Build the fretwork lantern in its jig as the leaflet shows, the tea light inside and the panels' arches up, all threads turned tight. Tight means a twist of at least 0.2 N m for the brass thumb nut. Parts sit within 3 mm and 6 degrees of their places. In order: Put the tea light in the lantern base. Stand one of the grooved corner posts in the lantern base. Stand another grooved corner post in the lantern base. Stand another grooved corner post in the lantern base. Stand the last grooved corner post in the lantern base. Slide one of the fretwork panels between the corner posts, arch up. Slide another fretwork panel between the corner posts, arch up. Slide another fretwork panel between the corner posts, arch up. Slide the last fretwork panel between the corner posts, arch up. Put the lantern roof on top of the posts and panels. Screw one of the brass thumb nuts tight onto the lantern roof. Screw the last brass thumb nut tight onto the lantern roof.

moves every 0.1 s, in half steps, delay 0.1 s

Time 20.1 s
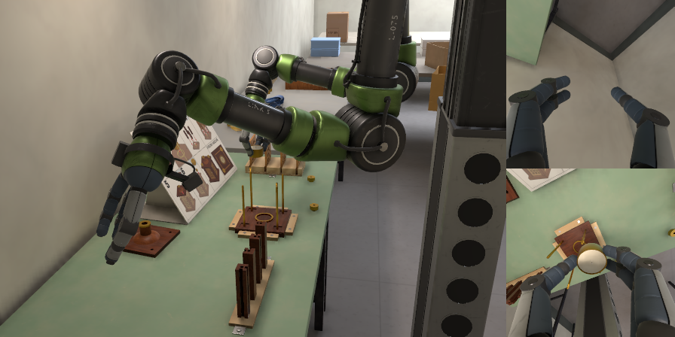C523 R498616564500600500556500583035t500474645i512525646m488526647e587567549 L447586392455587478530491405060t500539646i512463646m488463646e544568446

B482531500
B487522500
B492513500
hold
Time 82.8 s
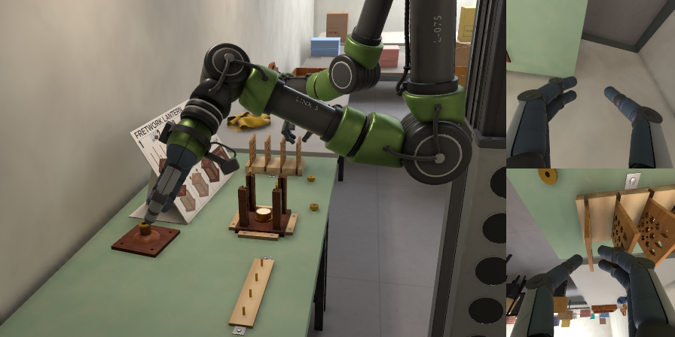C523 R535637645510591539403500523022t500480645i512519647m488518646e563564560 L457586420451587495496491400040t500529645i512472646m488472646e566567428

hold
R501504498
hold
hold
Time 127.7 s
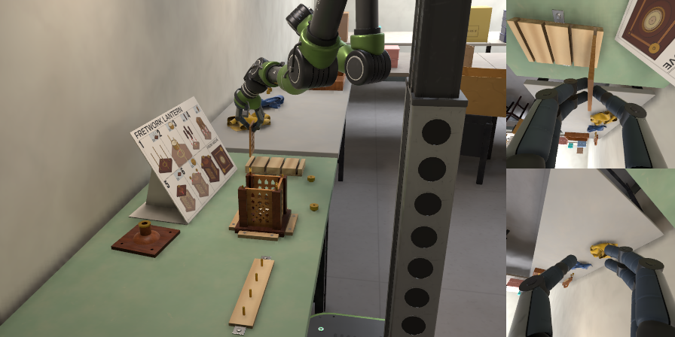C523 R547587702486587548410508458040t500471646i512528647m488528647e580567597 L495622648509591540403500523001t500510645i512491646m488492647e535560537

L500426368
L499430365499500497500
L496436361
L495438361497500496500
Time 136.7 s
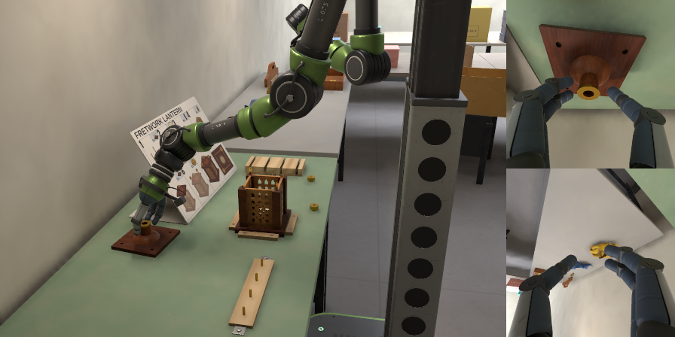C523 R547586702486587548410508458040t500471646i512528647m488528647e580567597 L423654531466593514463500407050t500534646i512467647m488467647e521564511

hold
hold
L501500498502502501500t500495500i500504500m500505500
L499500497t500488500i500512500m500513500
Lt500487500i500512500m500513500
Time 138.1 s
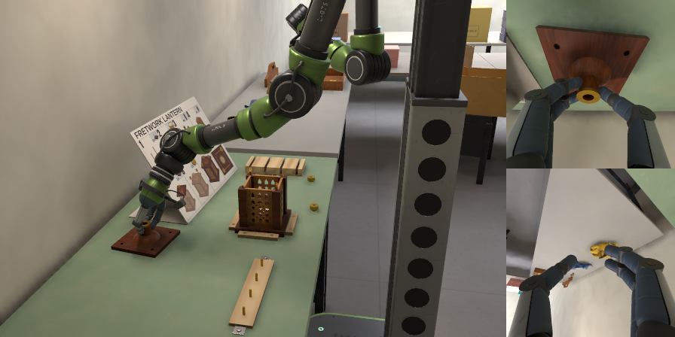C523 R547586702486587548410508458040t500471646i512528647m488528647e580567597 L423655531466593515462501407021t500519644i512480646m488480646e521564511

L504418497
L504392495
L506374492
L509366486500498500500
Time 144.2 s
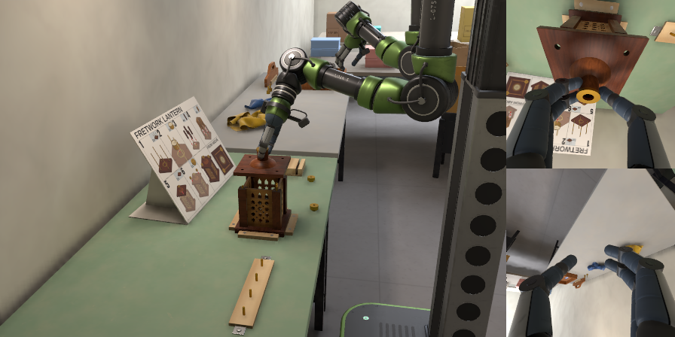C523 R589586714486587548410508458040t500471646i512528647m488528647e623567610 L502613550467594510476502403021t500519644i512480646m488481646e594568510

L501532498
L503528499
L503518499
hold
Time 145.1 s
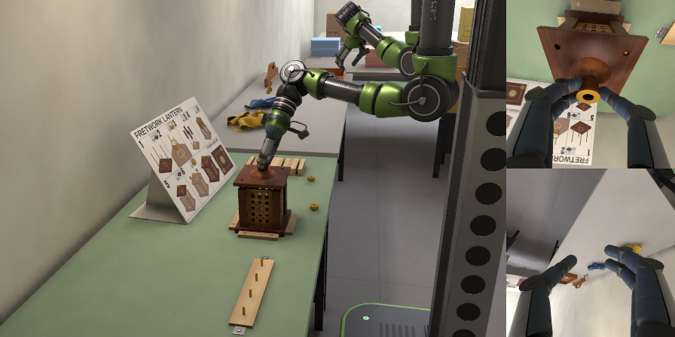C523 R589587714486587548410508458040t500471646i512528647m488528647e623567610 L502620550466594510475501403021t500519644i512480646m488481646e595568510

L503526499
hold
hold
hold
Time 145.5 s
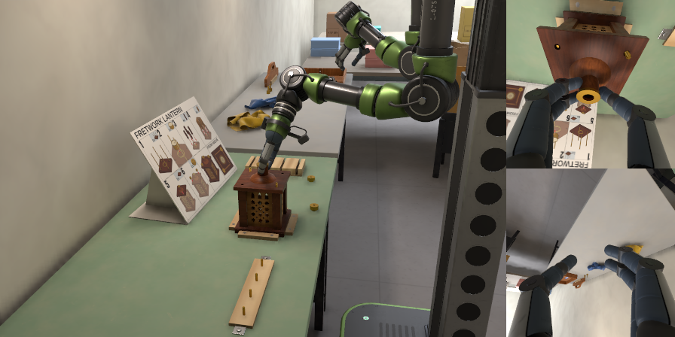C523 R589586714486587548410508458040t500471646i512528647m488528647e623567610 L502623550466594510475501403021t500519644i512480646m488481646e595568510

R495476496500496500500 Lt500492498i500506499m500509497
R485452491499490497500 L501500498t500497499i500502499m500503499
R456434477498474495500 L501498498t500501500i500499500m500499500
R427434463497458492500 L501492498t500502500i500498500m500498500
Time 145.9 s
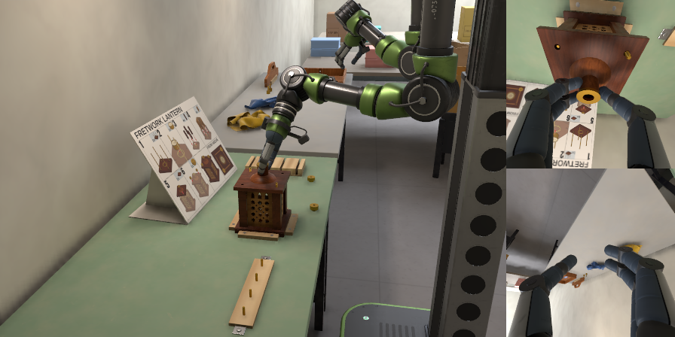C523 R589584714485587547410509456040t500471646i512528647m488528647e622568610 L502623550466593510475501403022t500519644i512480646m488481646e595568510

R403450448498444490500 L502476496t500503500i500497500m500497500
R390466438498434490500 L503456495500498500500t500504500i500496500m500496500
R388480428499428488500 L502432481503496504500t500510500i500492500m500490500
R392490419500426487500 L499414464506492507500i500492500
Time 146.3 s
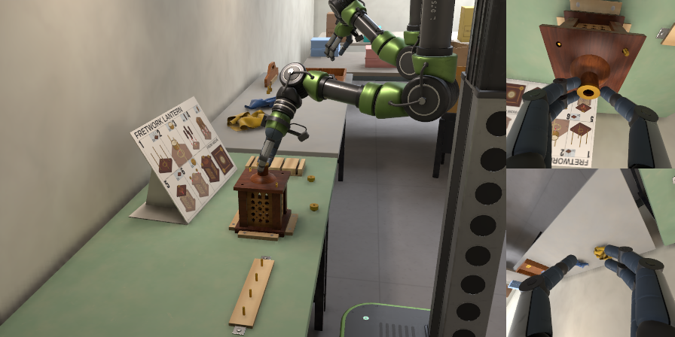C523 R574575707478588541426513434040t500471646i512528647m488528647e623568613 L502620550466594510475501403029t500523645i512477646m488477646e595568510

R399500409500426487500 L498404439508486511500t500506501m500495500
R403506400501426487500 L497402417509480513500
R410512394503426488500 L497406402508476515500
R415516389505426489500 L499410394508472515500
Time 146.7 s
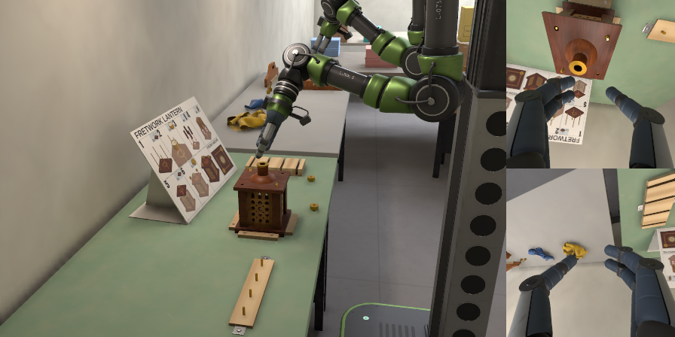C523 R556574693471591530460517410040t500471646i512528647m488528647e626567613 L501606542461591511481504402045t500532645i512469646m488469647e599568508

R423522387505426489500 L504414387505470513500
R429528383505426489500 L508418384502470510500
R440534379503426488500 L513424382499468506500
R449540377502426486500 L514428381496468503500
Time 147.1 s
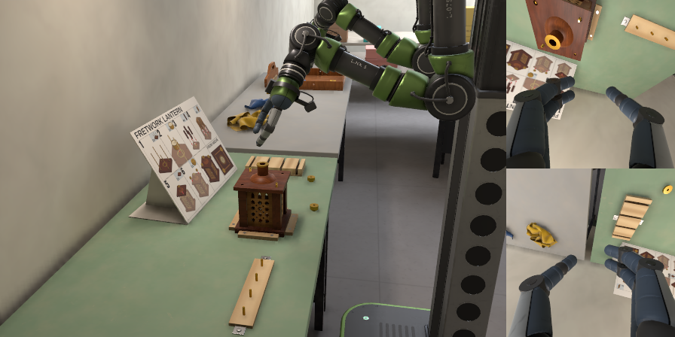C523 R541578672467592519506522403040t500471646i512528647m488528647e634566614 L501590522452588507499507400046t500532646i512469646m488469647e605567509

R464548375501426483500 L519434379496466500500
R477556374500424480500 L521438375495466497500
R494564376498426475500 L526448373493464497500
R510570379497428472500 L530458370493464497500
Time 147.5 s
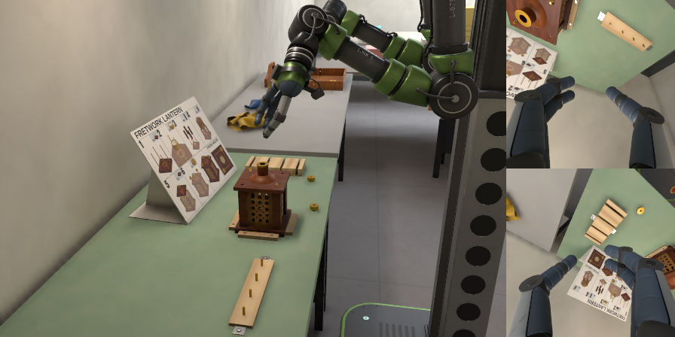C523 R535585654470595508543521412040t500471646i512528647m488528647e638566616 L503580504452588498515506401046t500532646i512469646m488469647e605567511

R524578388499434469500 L536470371491466496500
R533586396501440470500 L540480368491466496500
R535602415502450472500 L544490368490468498500
R532616431502460477500 L546500369488468497500
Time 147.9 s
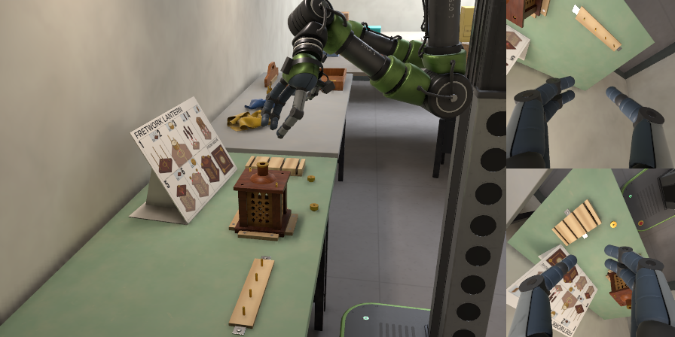C523 R538597635485599500575511435040t500471646i512528647m488528647e643564620 L508574482455588486534502406046t500532646i512469646m488469647e602568515

R526626450501470483500 L549512371488470497500
R520634463501478487500 L550522373488470497500
R515638474502484492500 L551534378488472497500
R511638481501490494500 L548544388490474498500
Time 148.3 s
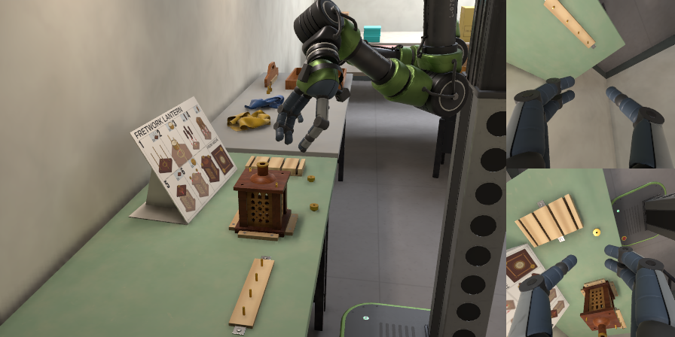C523 R542620625498600500588502452040t500471646i512528647m488528647e645564623 L517576458461588472551496414046t500532646i512469646m488469647e600568518

R509636486500494496500 L537552411492480498500
R506630492501496498500 L525554441494486499500
R504612495500496500500 L514540469
R503588499
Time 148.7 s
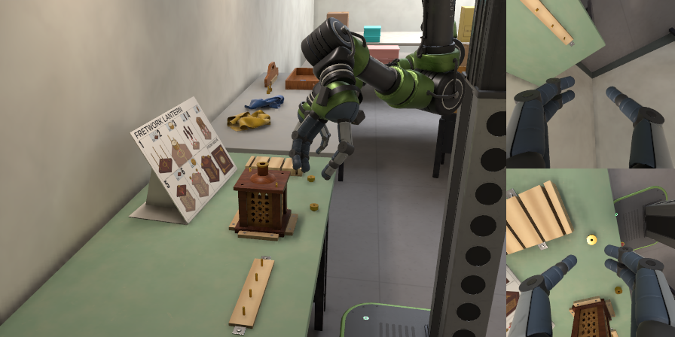C523 R543642622500600500590500456040t500471646i512528647m488528647e642565624 L523584444465587465560492420046t500532646i512469646m488469647e601567520

R503554499
hold
hold
hold
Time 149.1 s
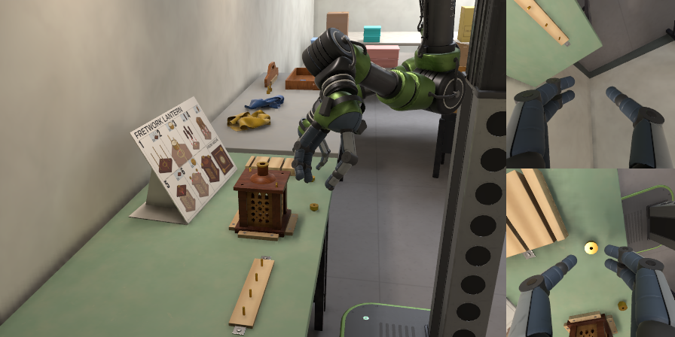C523 R544651622500600500590500457040t500471646i512528647m488528647e640565624 L523586443465587464561491421046t500532646i512469646m488469647e601567520

R502500501
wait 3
R502500501 L502500501
hold
R502500501
hold
hold
R500522500
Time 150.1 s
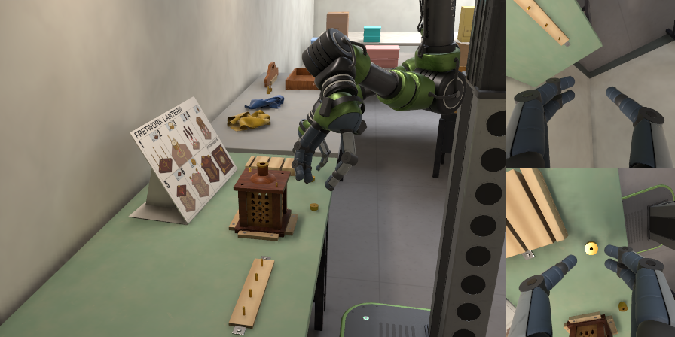C523 R544651622500600500590500457040t500471646i512528647m488528647e640565623 L523586443465587464561491421046t500532646i512469646m488469647e601567520

R500542500
R498558499
R500558500
R500542500
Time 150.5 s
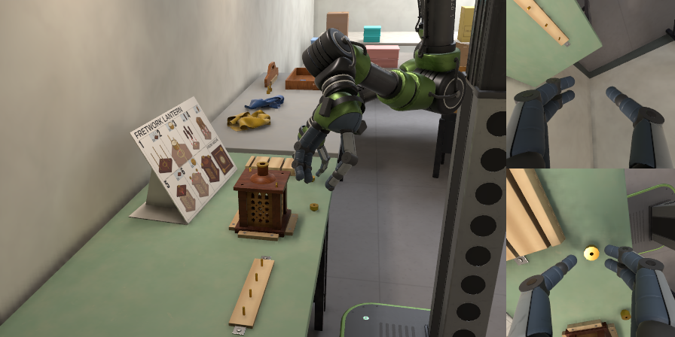C523 R543658622500600500590500457040t500471646i512528647m488528647e638566623 L523586443465587464561491421046t500532646i512469646m488469647e601567520

hold
hold
hold
hold
R500500500t500509500i500492500m500491500
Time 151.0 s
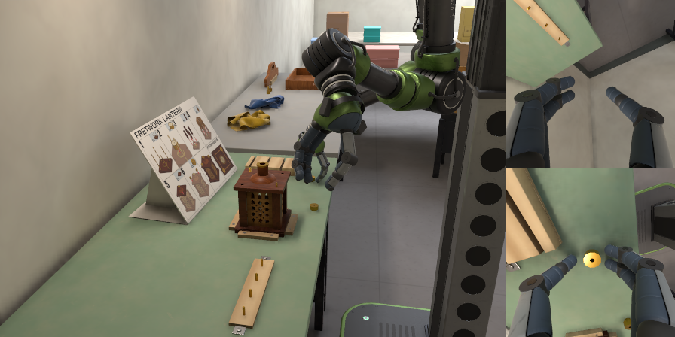C523 R543662622500600500590500457040t500471646i512528647m488528647e635566623 L523586443465587464561491421046t500532646i512469646m488469647e601567520

R500502500t500512500i500488500m500487500
Rt500508500i500492500m500492500
Rt500505498i500496499m500496498
Rt500509497i500493498m500492497
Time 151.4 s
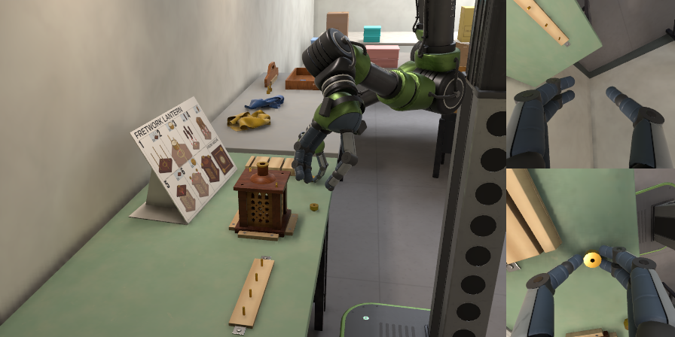C523 R543662622500600500590500457021t500481646i512519647m488519647e635566623 L523586443465587464561491421046t500532646i512469646m488469647e601567520

Rt500513495i500490497m500489496
Ri500490497
R501496498
R500476496501500503500
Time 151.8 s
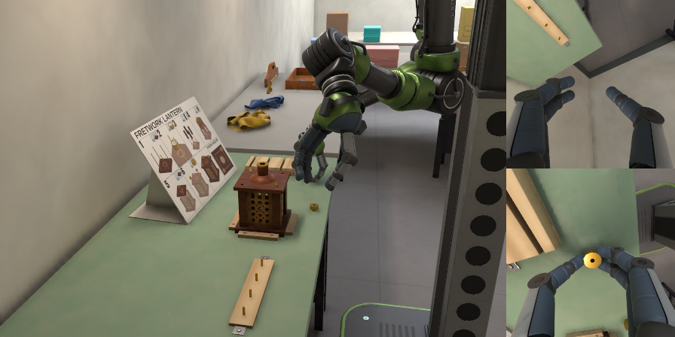C523 R543662622500600500590500457016t500484644i512517646m488517646e635566623 L523586443465587464561491421046t500532646i512469646m488469647e601567520

R497454488499498506500
R492428470499492517500
R486414449498486528500
R479406431497480534500
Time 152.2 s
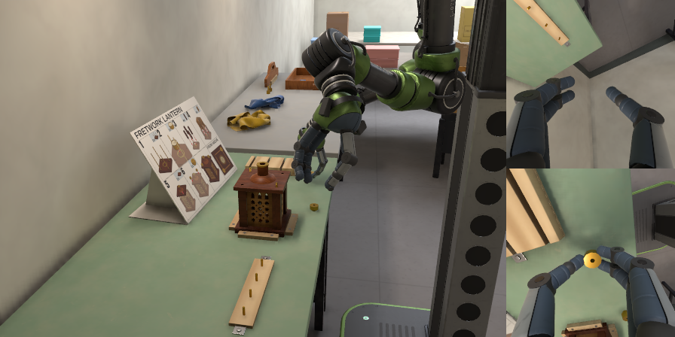C523 R542655619495600500591505459016t500484644i512517646m488517646e640565625 L523586443466587464561491421046t500532646i512469646m488469647e601567520

R477404423496478538500
R474406415495476535500
R470408409494474532500
R464414402493474525500
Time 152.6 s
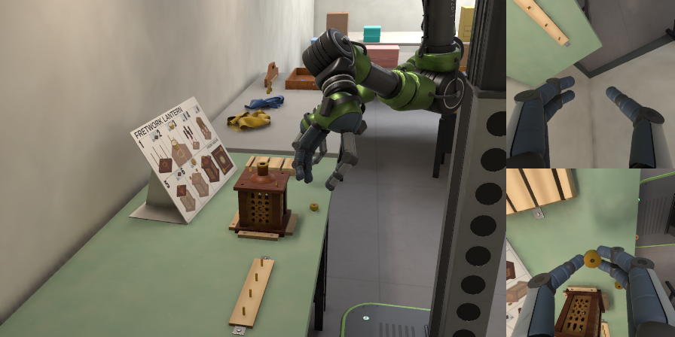C523 R537639606475597497593523470016t500484644i512517646m488517646e645563632 L523586443465587464561491421046t500532646i512469646m488469647e601567520

R463418399493474519500
R461422395496474514500
R460424393496474509500
R459428390497474505500
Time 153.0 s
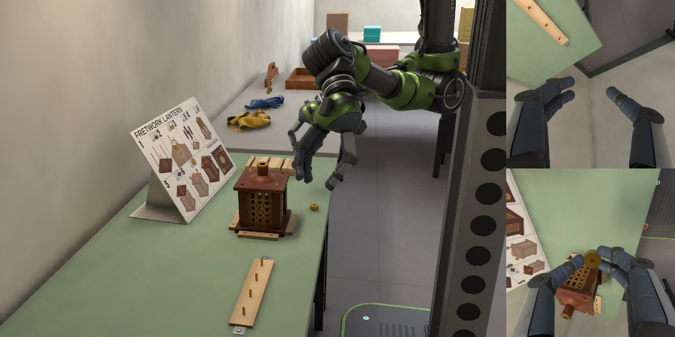C523 R532627592466594490593532481016t500484644i512517646m488517646e641564634 L523586443465587464561491421046t500532646i512469646m488469647e601567520

R457434389500474500500
R454438386503472495500
R453444383504470491500
R452454380507470486500
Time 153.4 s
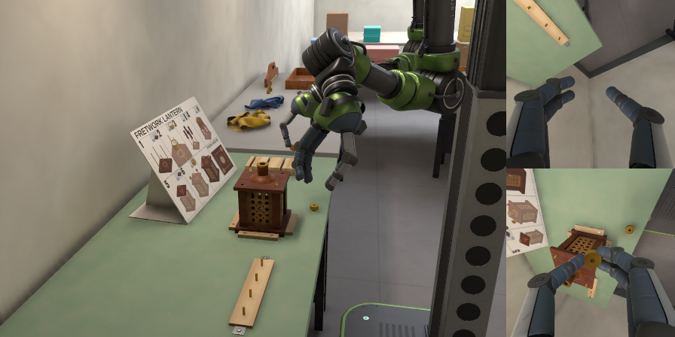C523 R524616574467593485594533495016t500484644i512517646m488517646e630567631 L523586443465587464561491421046t500532646i512469646m488469647e601567520

R452464380511470481500
R454478386516470475500
R457490394520472472500
R462506403523474471500
